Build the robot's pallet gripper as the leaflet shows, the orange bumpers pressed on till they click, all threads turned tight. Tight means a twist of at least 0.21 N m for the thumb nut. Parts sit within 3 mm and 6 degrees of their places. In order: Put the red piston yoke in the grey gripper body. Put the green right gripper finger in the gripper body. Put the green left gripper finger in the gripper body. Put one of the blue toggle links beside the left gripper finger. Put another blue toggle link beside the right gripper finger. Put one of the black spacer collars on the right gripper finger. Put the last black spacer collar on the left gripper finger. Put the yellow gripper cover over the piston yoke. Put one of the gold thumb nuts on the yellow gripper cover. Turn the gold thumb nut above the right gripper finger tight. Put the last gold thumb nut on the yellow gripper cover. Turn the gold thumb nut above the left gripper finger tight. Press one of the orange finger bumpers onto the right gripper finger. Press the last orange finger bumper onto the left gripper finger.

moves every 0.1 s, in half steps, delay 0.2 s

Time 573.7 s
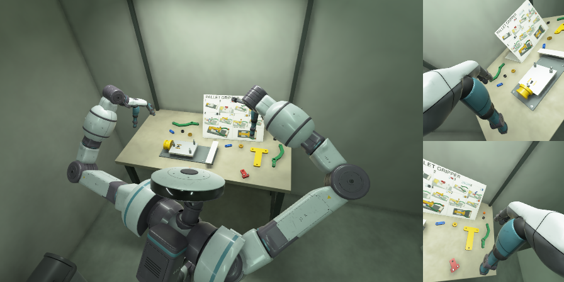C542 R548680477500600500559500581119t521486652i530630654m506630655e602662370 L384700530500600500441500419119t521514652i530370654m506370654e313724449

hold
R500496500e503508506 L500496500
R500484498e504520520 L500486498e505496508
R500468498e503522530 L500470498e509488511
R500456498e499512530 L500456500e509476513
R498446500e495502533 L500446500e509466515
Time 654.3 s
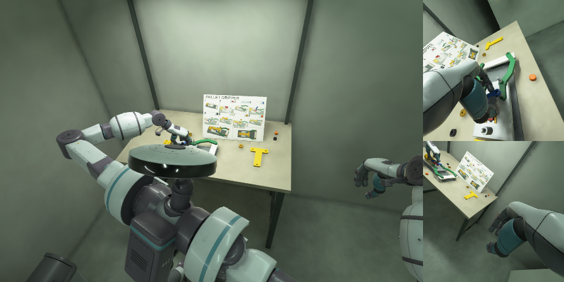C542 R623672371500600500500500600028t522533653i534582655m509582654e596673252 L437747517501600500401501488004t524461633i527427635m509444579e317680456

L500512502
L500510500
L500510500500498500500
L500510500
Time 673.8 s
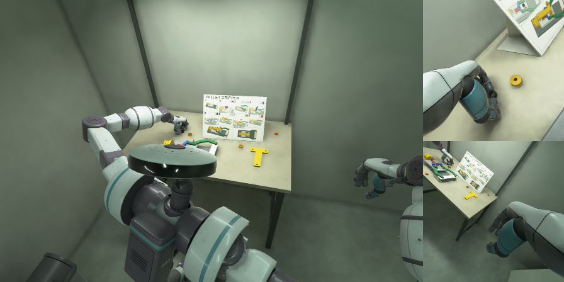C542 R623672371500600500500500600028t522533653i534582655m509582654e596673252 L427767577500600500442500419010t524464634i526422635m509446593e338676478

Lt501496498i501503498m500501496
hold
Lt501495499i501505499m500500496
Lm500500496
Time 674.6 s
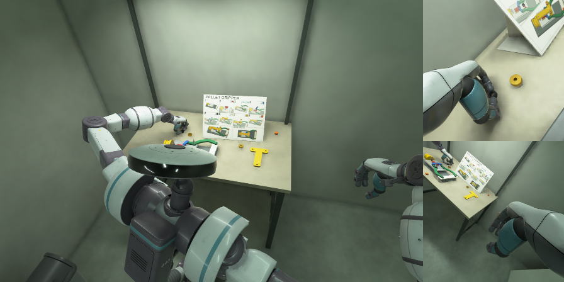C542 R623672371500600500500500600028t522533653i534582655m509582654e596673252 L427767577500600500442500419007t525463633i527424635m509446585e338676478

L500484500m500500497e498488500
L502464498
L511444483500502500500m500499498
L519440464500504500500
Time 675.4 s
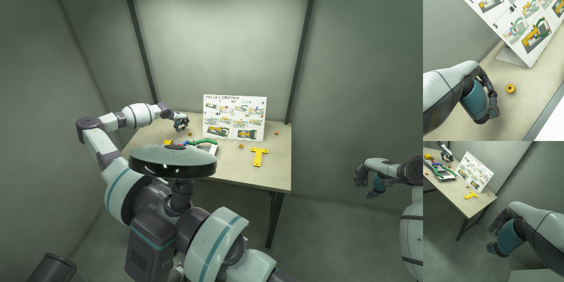C542 R623672371500600500500500600028t522533653i534582655m509582654e596673253 L432754568500600501439500421008t524463633i526424635m509444579e334674474

L559452394498512500500
L557458397498512500500e489496491
L552470405498510500500e496494496
L547480418498510500500e500494502
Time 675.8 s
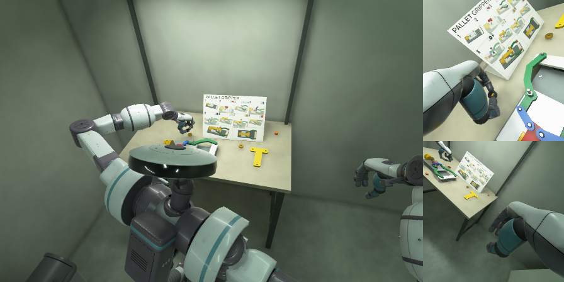C542 R623672371499600500500500600028t522533653i534582655m509582654e596673253 L444743548500600501433501426008t524463633i526424635m509444579e329675470

L537502437e502498504
L526514456498506498500e505500506
L512516477
hold
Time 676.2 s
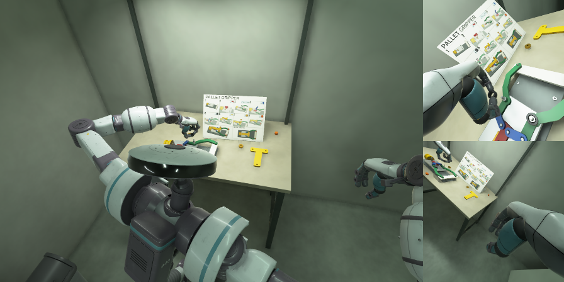C542 R623672371500600500500500600028t522533653i534582655m509582654e596673252 L452740532499600501429500429008t524463633i526424635m509444579e328674469

hold
hold
hold
L502510500
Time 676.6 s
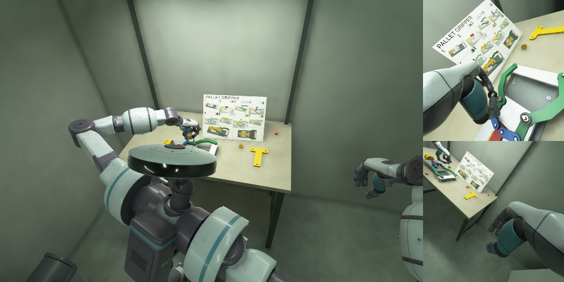C542 R623672371500600500500500600028t522533653i534582655m509582654e596673252 L453742531500600500428501430008t524463633i526424635m509444579e328674469

L502518500498500498500
L502518500
L500512500
L500508500
L500510500
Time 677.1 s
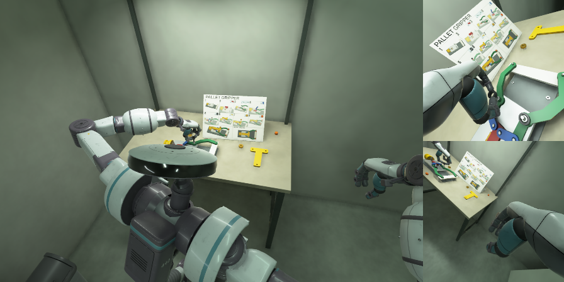C542 R623672371500600500500500600028t522533653i534582655m509582654e596673252 L453744531501600499428500430008t524463633i526424635m509444579e329674469

L502512500
L500516500
L500520500
L500520500
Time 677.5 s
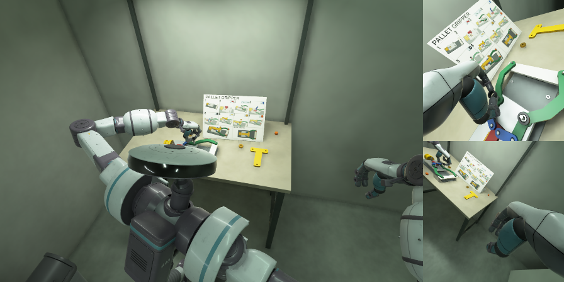C542 R623672371500600500500500600028t522533653i534582655m509582654e596673252 L453746530501600500428500430008t524463633i526424635m509444579e329674470

L500518500
L500518502
L500518500
L500518500
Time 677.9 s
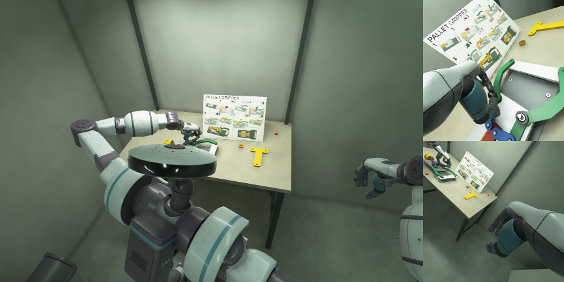C542 R623672371500600500500500600028t522533653i534582655m509582654e596673252 L453750531501600499428500430008t524463633i526424635m509444579e330675470

L500512500
hold
hold
hold
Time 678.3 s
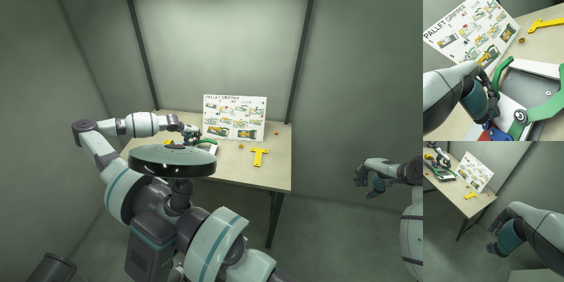C542 R623672371500600500500500600028t522533653i534582655m509582654e596673252 L453754531501600499428500430008t524463633i526424635m509444579e330675470

Lt501497499i501503499
Lt500501500i500501500
Li500499500
hold
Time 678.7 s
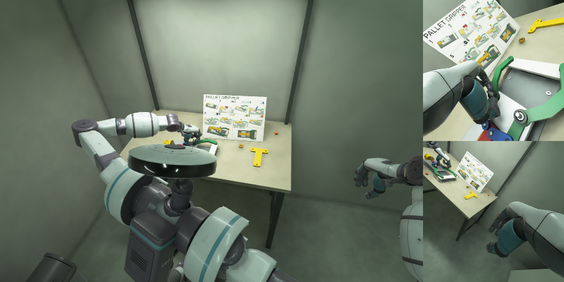C542 R623672371500600500500500600028t522533653i534582655m509582654e596673252 L453753531501600500428500430009t524463633i527424635m509444579e330675470

Lt500501500i500499500
Li500499500
Lt500506501i499494500m500500501
Lt500506501i499492500m500501506
